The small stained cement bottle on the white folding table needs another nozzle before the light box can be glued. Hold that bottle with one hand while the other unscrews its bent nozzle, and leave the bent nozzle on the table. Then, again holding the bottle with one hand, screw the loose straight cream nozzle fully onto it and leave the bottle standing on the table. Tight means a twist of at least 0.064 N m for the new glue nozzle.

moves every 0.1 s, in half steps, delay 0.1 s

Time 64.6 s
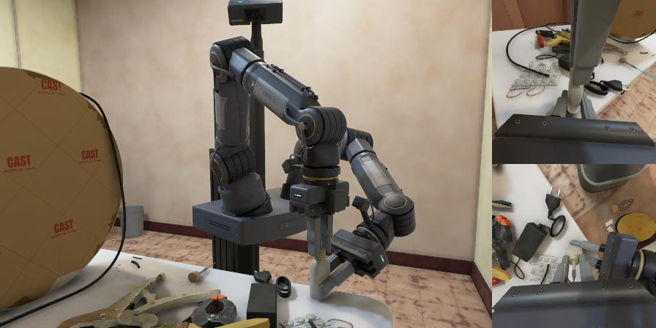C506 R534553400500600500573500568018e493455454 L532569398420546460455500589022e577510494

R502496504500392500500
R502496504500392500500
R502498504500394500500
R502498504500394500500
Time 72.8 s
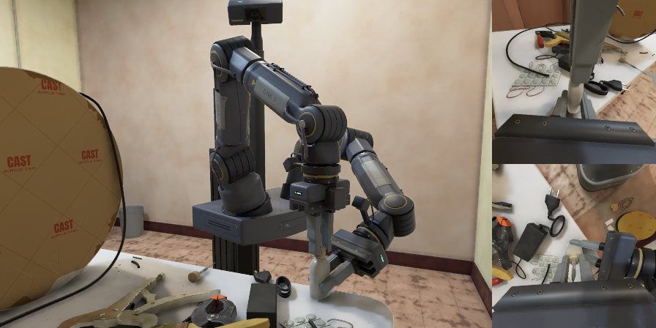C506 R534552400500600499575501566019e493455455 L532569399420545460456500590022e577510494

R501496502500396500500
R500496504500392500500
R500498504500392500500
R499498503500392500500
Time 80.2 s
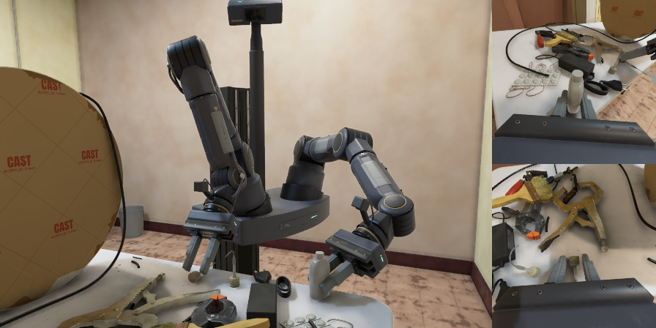C506 R472570417471571435408500540031e466453463 L532569398420545460455500590022e577510494

R499510503
hold
hold
R501498502500500500484
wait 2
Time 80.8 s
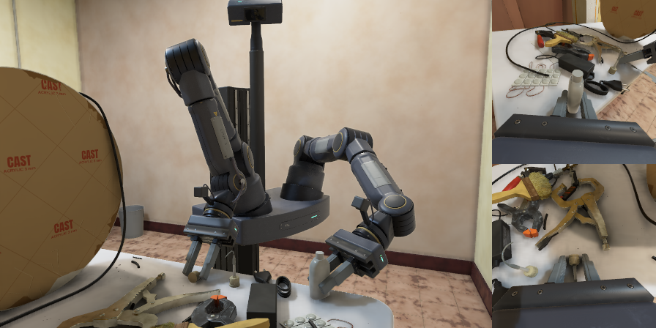C506 R472572417471571435409500540031e466456460 L532569398420545460455500590022e577510494

hold
hold
hold
R499498503500500500495
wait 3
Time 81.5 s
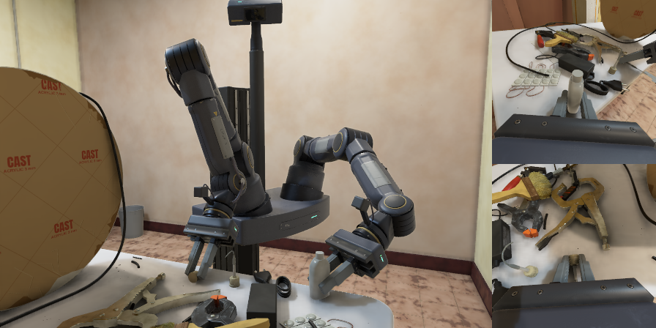C506 R472572417471571435408500540019e466456460 L532569398420545460455500590022e577510494

R501492502
R501484502504500498500
R502472504509502496500
R501462502515504495500
R503456501521504492500
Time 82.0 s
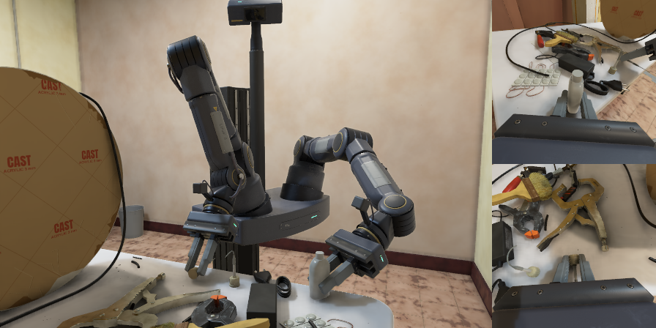C506 R472569417472573438409500541019e467452465 L532569398420545460455500590022e577510494

R504456500522502490500
R505458502521502488500
R507462501519504489500
R508464498520504491500
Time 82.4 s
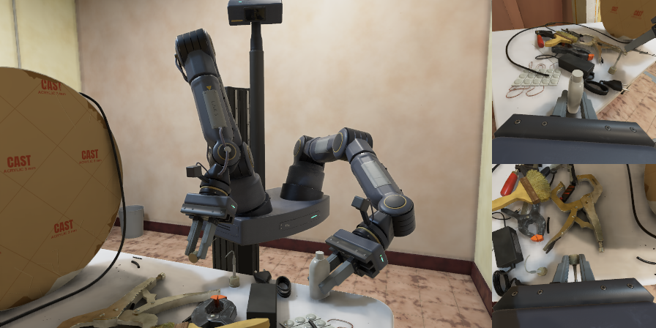C506 R473560416476583450410500543019e468444481 L532569399420545460455500590022e577510494

R509466500522502490500
R519468498525504488500
R533468495531506485500
R553474490533506482500
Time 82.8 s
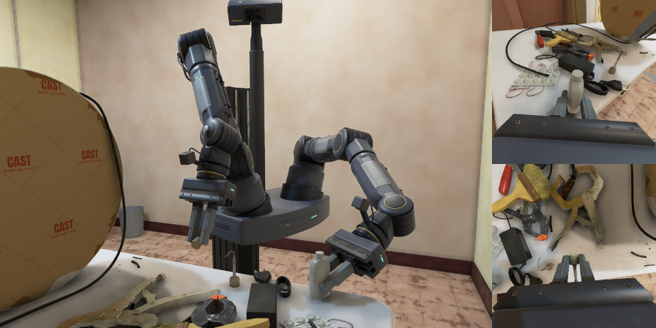C506 R475553415481592464411500546019e468442487 L532569399420545460455500590022e577510494

R566482486534508479500
R573490485534510479500
R573492485533510480500
R575490484532510478500
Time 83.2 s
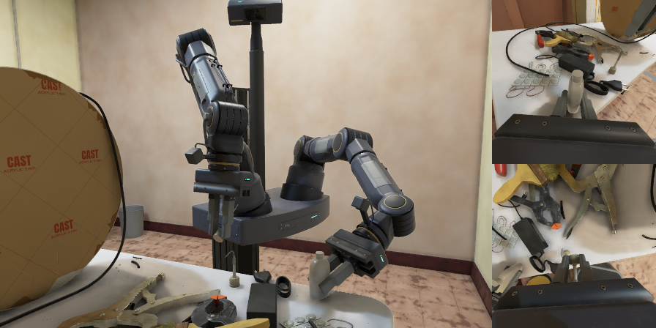C506 R488549412493599489414500551019e469445478 L532569398420545460455500590022e577510494

R575490482532510478500
R574490482532510478500
R574490482532510478500e506544429
R572490483531510476500
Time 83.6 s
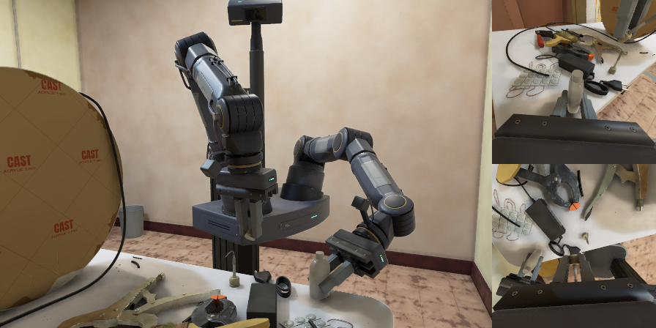C506 R504547408509599513418500557019e471451464 L532569398420545460455500589022e577510494

R566492484529510477500
R564496485529508477500
R559500485528508475500
R554504488528510475500
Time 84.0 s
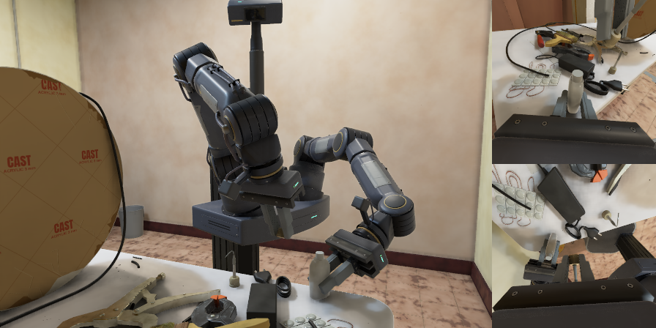C506 R519545404526590534422500562019e473461450 L532569398420545460455500590022e577510494

R547506491528510475500
R542506491526508476500
R538506491523506478500
R529504495516504483500
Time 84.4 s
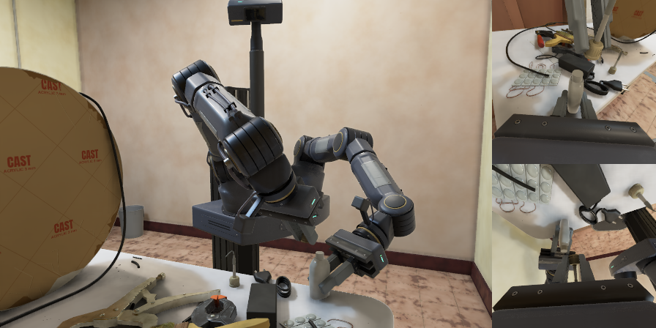C506 R529547401544575549426500567019e474473439 L532569398420545460455500590022e577510494

R519502498510504489500
R511500499
R504500503502502499500
hold
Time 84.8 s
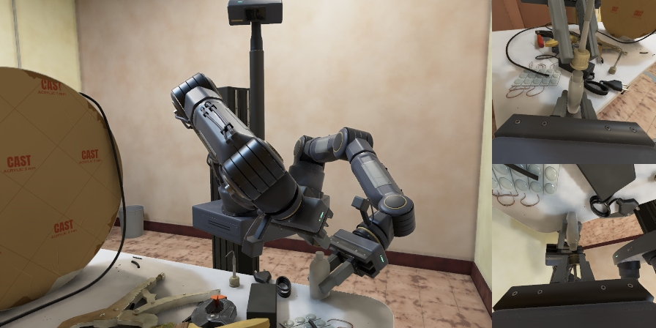C506 R534548400552566554428500569019e475480435 L532569398420545460455500590022e577510494

R499498503500500500500
hold
R499502503500500500500
R499506503503502501500
R501512502504504503500
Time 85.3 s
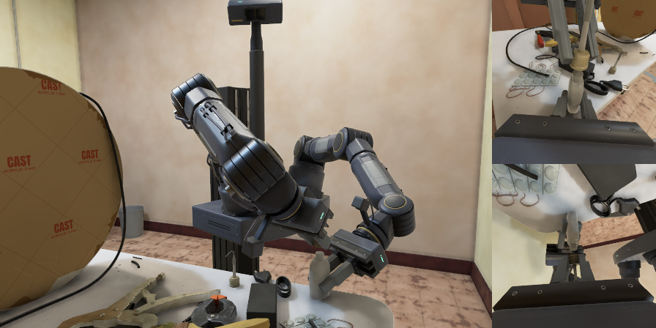C506 R534548400552566554428500569019e475480435 L532569398420545460455500590022e577510494

R501516502
R502516504501502502500
R499514503
R499510503500508500500
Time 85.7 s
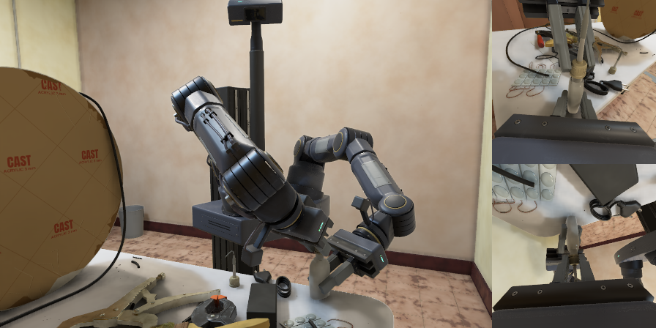C506 R534551400552566554430497571019e475481434 L532569398420545460455500590022e577510494

R499504503500516500500
R499502503500526500500
R501502502500532500500
R499500503500536500500
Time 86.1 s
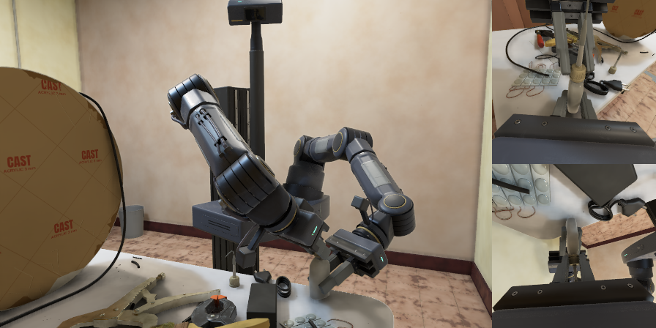C506 R534553400559565548438497578019e472479436 L532569398420546461456500590022e577510494

R499500503501536502500
R499500503501532502500
R499500503498526501500
R499500503500514500500
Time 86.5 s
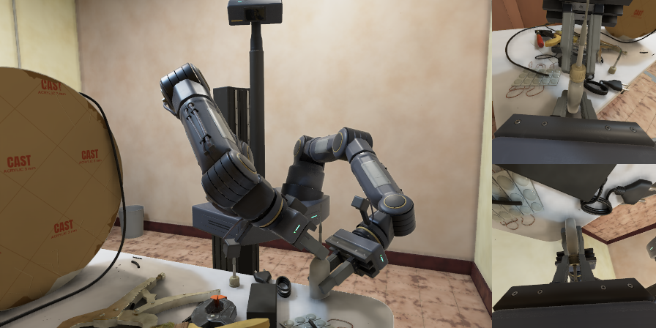C506 R534553400569565532460497592019e467473442 L532569399420546461456500590022e577510494

R499500503501506502500
hold
hold
R499498503500500500500
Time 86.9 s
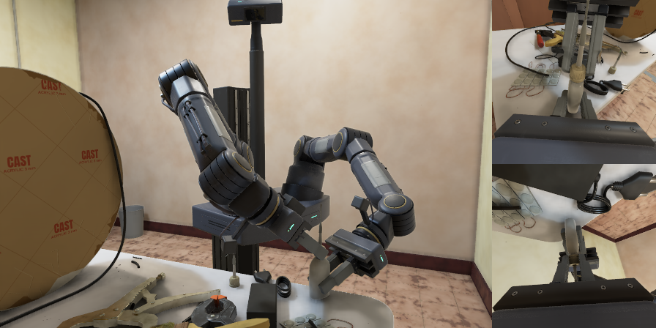C506 R534553400571565527466497594019e466471444 L532569399420546461456500590022e577510494

hold
hold
hold
R501498502500500500511
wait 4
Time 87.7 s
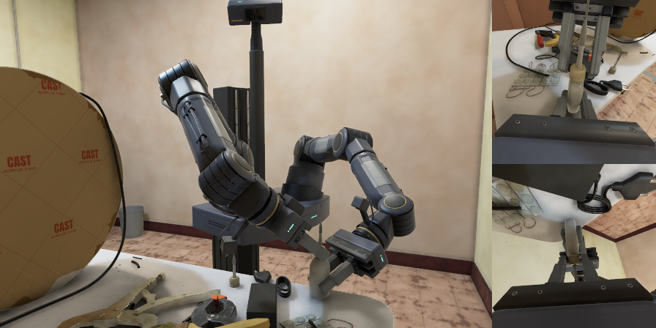C506 R534553400571565527466497594030e466471444 L532569398420546460455500590022e577510494

R499496503498500505500
R499496503496500511500
R502494504493498517500
R501490502490498525500
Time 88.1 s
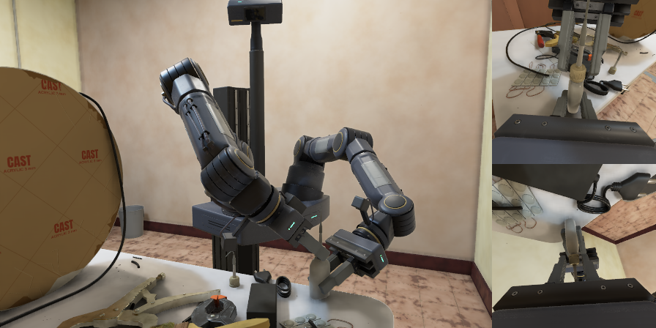C506 R534552400569568526466497594030e467469444 L532569398420545460455500590022e577510494

R501486502486498531500
R499486503485500534500
R499488503485500534500
R499488503485498534488
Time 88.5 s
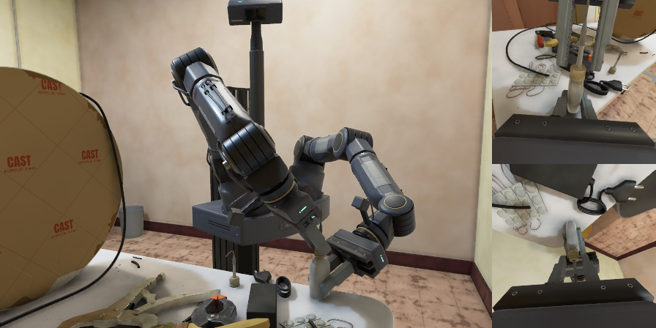C506 R534550400552583520466499594030e473463449 L532569398420545460455500590022e577510494

R499490503487498533500
R501492502487498533500
R501496502487498533500
R499498503487500533500
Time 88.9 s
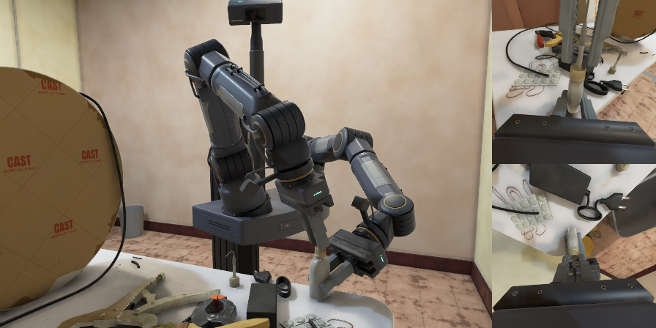C506 R534549400530595512465500594018e480458453 L532569398420545460455500590022e577510494

R499498503489500532500
R501498502488498530500
R501498502491498522500
R499498503493500514500
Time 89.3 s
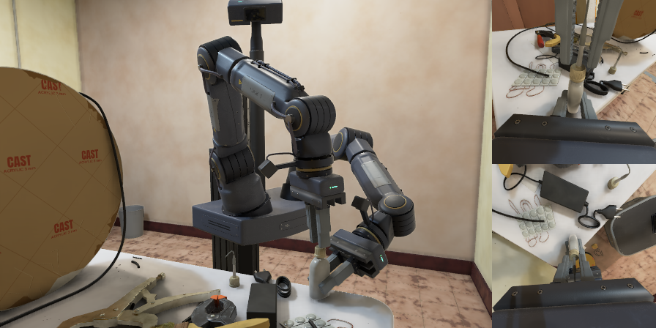C506 R534549399507600503464500593018e487456454 L532569398420545460455500590022e577510494

R499498503497500508500
hold
hold
R501498502499500498482
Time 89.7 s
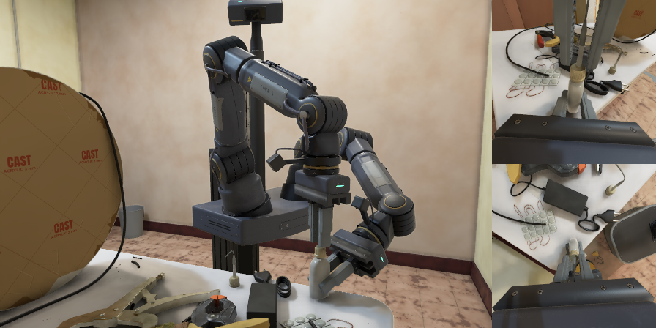C506 R534549399500600500464500593018e489455454 L532569398420545460455500590022e577510494

hold
hold
hold
hold
